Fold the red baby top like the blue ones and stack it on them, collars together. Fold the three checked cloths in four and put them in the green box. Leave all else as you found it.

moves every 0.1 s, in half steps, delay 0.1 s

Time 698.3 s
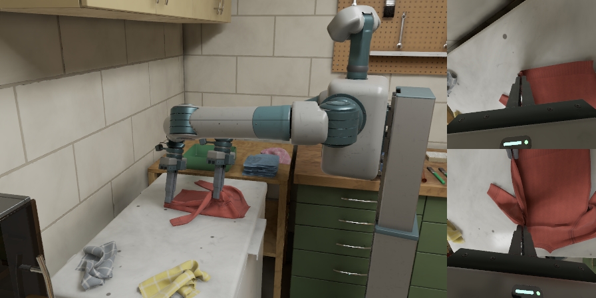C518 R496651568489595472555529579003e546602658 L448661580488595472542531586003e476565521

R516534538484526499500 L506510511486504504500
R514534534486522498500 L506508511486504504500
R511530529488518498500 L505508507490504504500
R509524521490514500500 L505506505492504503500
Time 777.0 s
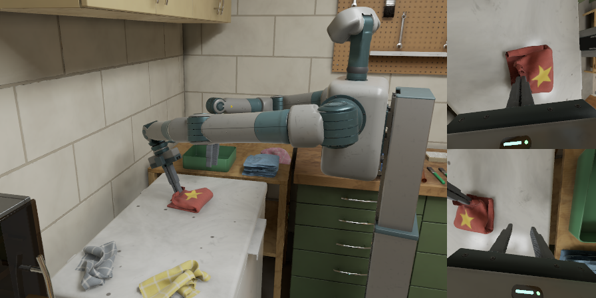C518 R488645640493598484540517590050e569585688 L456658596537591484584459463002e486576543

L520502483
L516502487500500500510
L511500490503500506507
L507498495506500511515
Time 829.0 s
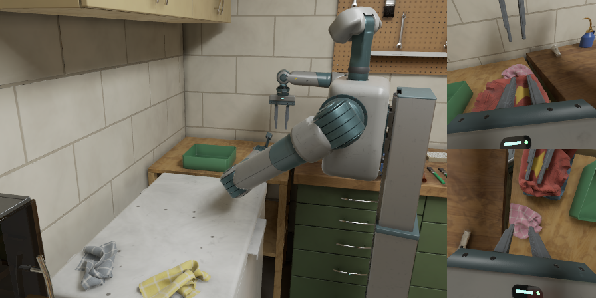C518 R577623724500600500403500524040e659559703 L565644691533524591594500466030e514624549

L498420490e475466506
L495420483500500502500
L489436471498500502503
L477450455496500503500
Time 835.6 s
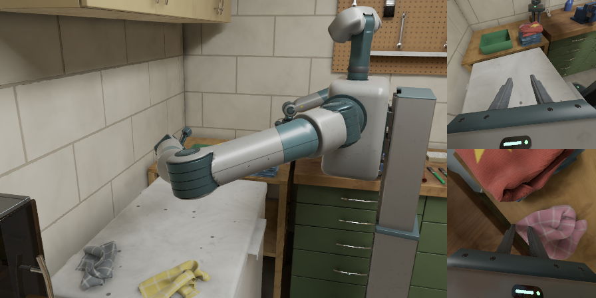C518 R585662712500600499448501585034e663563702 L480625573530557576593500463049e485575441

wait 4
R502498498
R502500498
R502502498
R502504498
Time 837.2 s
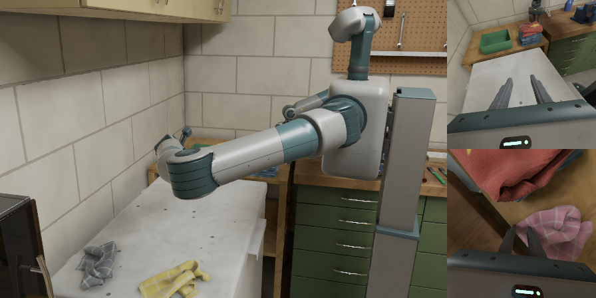C518 R585666712500600500448500585030e662563702 L480625573530557576593500463049e485575441

R502502498502500500494
R502504498
R502504498
hold
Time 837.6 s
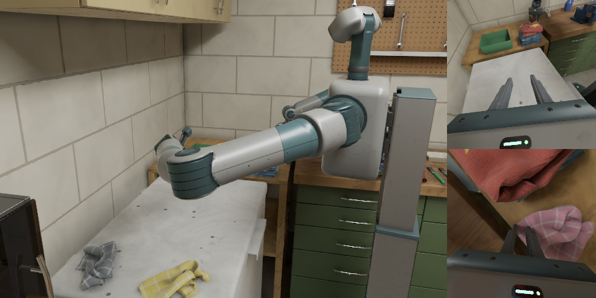C518 R585667712500600500448500586024e662564702 L480625573530557576593500463049e485575441

R502504498500500500492
hold
hold
R500502500
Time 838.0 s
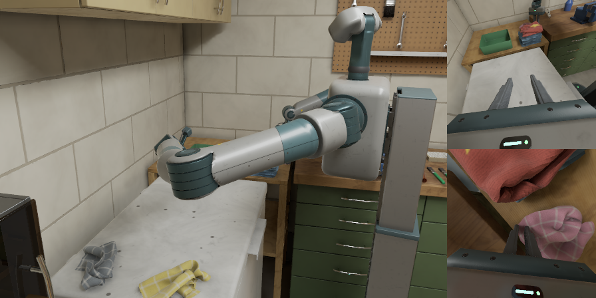C518 R585667712500600500448500585016e662564702 L480625572530557576593500463049e485575441

R502502500500500500493
hold
R502502500500500500497
hold
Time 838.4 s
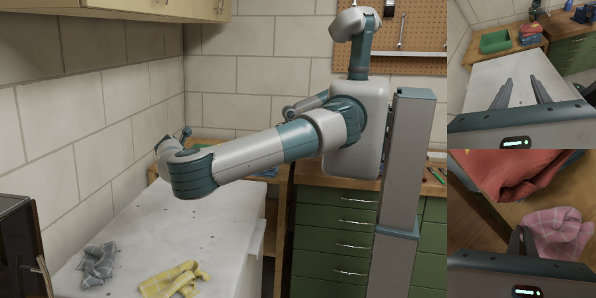C518 R585667712500600500448500585002e662564702 L480625572530557576593500463049e485575441

R502502500500500500495
hold
hold
R502504498
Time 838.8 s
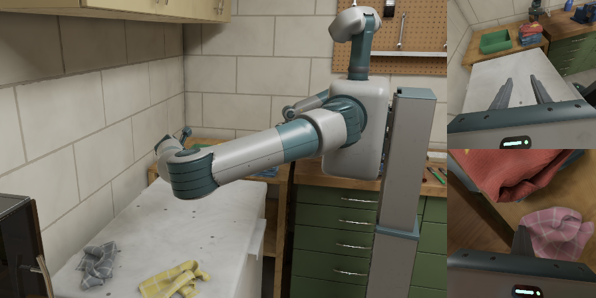C518 R585667712500600500448500586000e662564702 L480625572530557576593500463049e485575441

hold
R502502498
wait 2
R502496500
R502490500500500500510
R500486502500500500509
R500484502500500500513
R500484502
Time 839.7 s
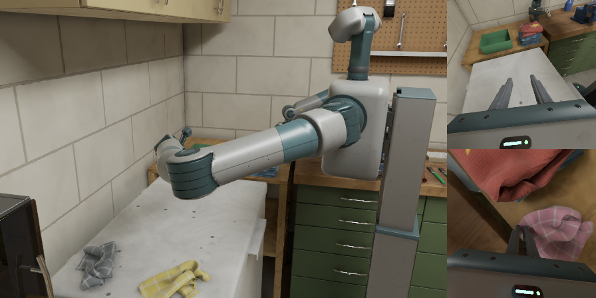C518 R585666712500600500448500585008e662563702 L480625573530557576593500463049e485575441

R498486502500502500517
R497488505
R497490505
hold
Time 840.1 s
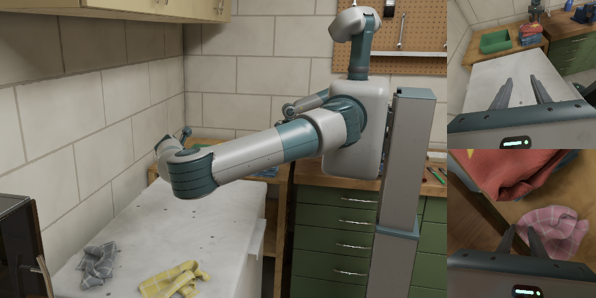C518 R585664713500600500449500586036e662563702 L480625573530557576593500463049e485575441

hold
hold
R500500502500498500503
R499504504500500500506
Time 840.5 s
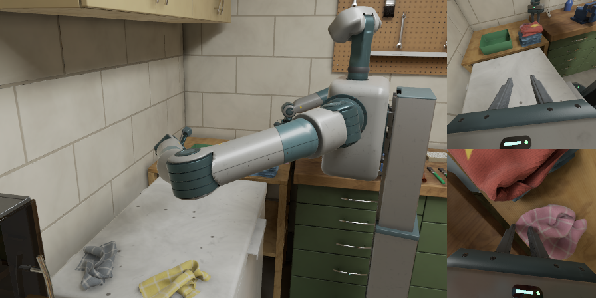C518 R584663713500600500449501586036e662563702 L480625573530557576593500463049e485575441

R497506507
R497506507
R499504506
hold
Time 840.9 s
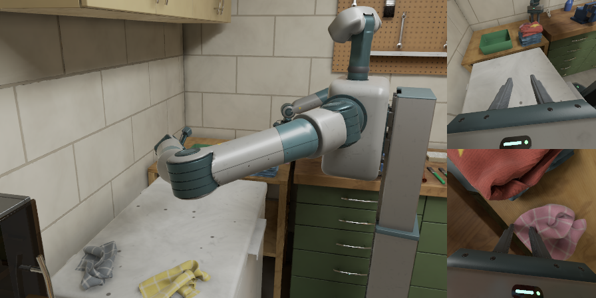C518 R584664715500600499449501586042e661563703 L480625573530557576593500463049e485575441

hold
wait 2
R500500498
hold
R500504498
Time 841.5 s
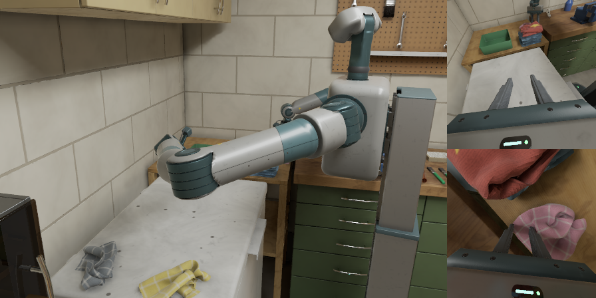C518 R584665715500600499449501586042e661563703 L480625573530557576593500463049e485575441

R502504498
R502504498
R502504498
R500504498
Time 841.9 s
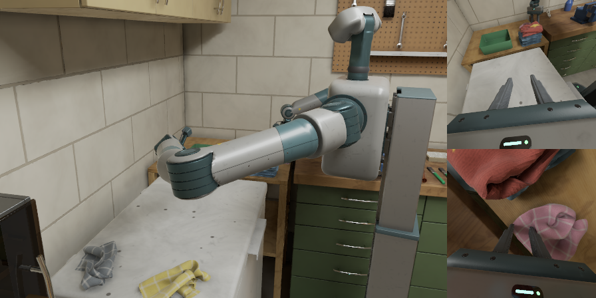C518 R584666715500600499449501586042e660564703 L480625573530557576593500463049e485575441

R502504498
R502504498
R502504498502500500493
R502504498
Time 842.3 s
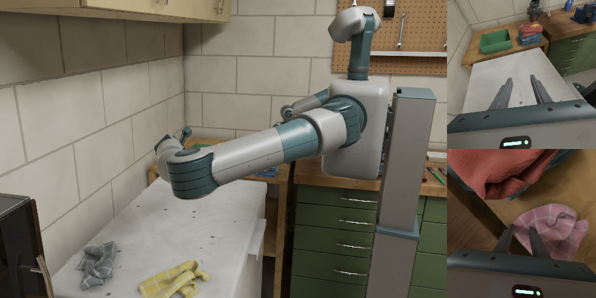C518 R583667715500600499449501586042e660564703 L480625573530557576593500463049e485575441

hold
hold
R502504500500500500493
hold
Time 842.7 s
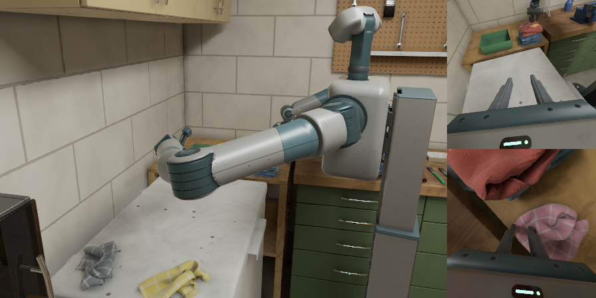C518 R583667715501600500449500586028e660564703 L480625572530557576593500463049e485575441

R502502500500500502493
hold
R502502500500500500493
hold
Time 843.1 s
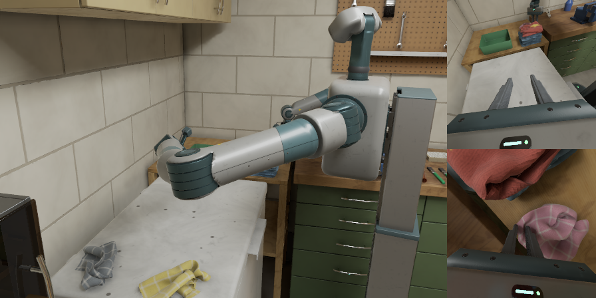C518 R583667715500600500449500586014e660564703 L480625572530557576593500463049e485575441

R502504500500500500494
hold
R502502498502500500495
hold
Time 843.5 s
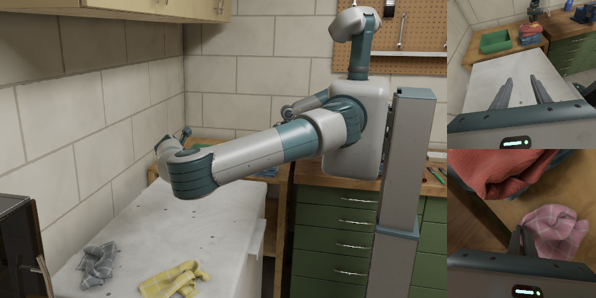C518 R583667715500600499449500586002e660564703 L480625572530557576593500463049e485575441

R502504498
hold
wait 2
R500496502
R499486504
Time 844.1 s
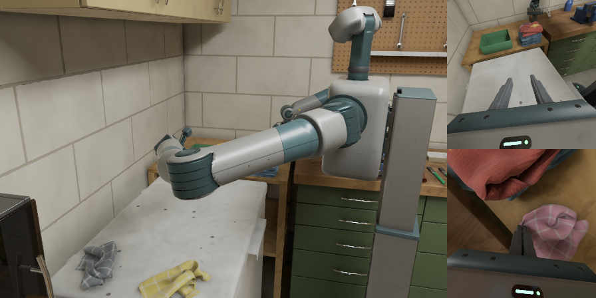C518 R583667715500600500449500586002e660564703 L480625572530557576593500463049e485575441

R497472509
R494458513
R492448515
R491442518
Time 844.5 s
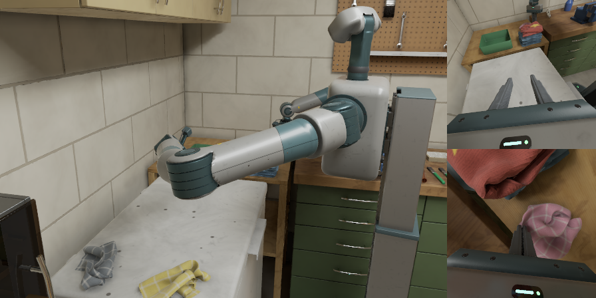C518 R583662717500600500449500586002e660563703 L480625573530557576593500463049e485575441

R491442518
R491440520
R491444518
R492448515
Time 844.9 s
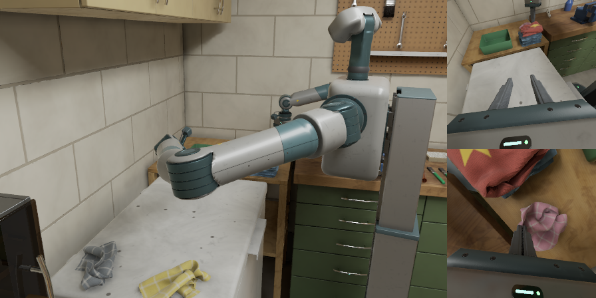C518 R581653720500600500449500586002e661562703 L480625573530557576593500463049e485575441

R494458511
R495468509
R497480505
hold
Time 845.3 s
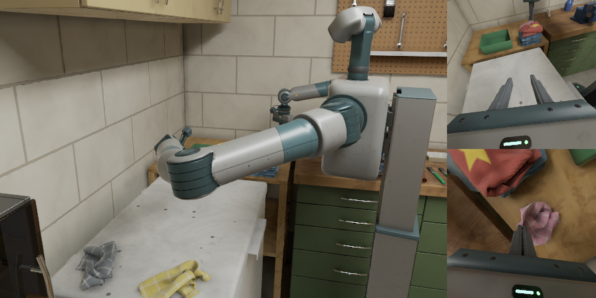C518 R580646723500600500449500586002e661562703 L480625573530557576593500463049e485575441

hold
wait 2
R500484502500498502500
R501468508
R500444514503496504500
